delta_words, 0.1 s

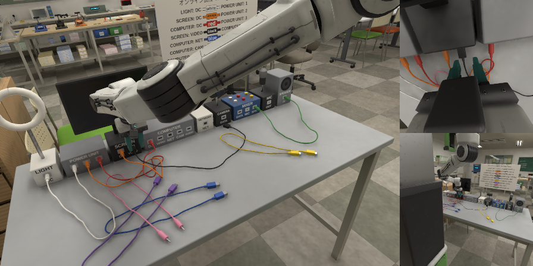R -268 499 748, -11 98 19, 87 0 49, 31. Base. Camera 1371, -4 53 85, 100 7 0

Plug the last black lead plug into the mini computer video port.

R right 46 up 15 near 16 ccw 4 open 3 B500500500
